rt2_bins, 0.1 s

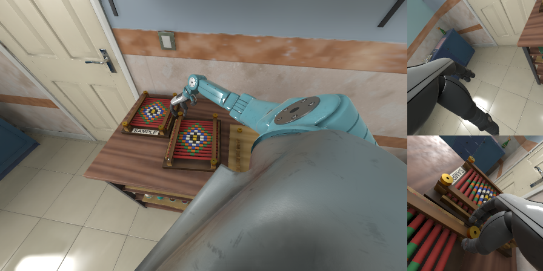R 564 -438 877, 0 0 -100, 89 45 0, 35, tips 15 22 124, 24 71 125, 6 72 125. L 367 336 1105, 0 0 -100, -100 0 0, 96, tips 15 12 123, 21 -106 124, 4 -106 125. Base. Head -52 51. Camera 96 -59 1417, 39 -49 -78, -78 -62 0

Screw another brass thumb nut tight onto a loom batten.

0 129 125 128 128 128 112 163 128 128 128 128 128 128 128 128 128 128 128 128 128 128 128 0 128 128 128 128 128 128 128 128 128 128 128 128 128 128
